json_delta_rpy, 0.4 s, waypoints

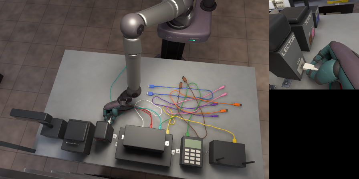R 621 -305 838, 69 -5 -72, -8 -100 -1, 4, tips 18 34 124, 16 60 126, 7 45 63, -10 43 55, -22 42 51. Base. Camera 878 -40 1950, -38 -13 -91, -17 98 -7

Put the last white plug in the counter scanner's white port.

{"arm": {"position": {"x": 8.0, "y": 3.3, "z": -0.4}, "rotation": {"roll": 1.9, "pitch": 0.0, "yaw": 0.0}, "grip": 0.00, "thumb": {"thumb_x": 1.5, "thumb_y": 24.1, "thumb_z": -9.0}, "index": {"index_x": 4.9, "index_y": -25.0, "index_z": -11.0}, "middle": {"middle_x": -0.1, "middle_y": 0.0, "middle_z": 0.2}, "ring": {"ring_x": -0.6, "ring_y": -0.3, "ring_z": 0.2}, "little": {"little_x": 0.5, "little_y": -0.1, "little_z": 0.3}}, "base": {"forward": 0.1, "left": -0.2, "turn_left": 0.0}}
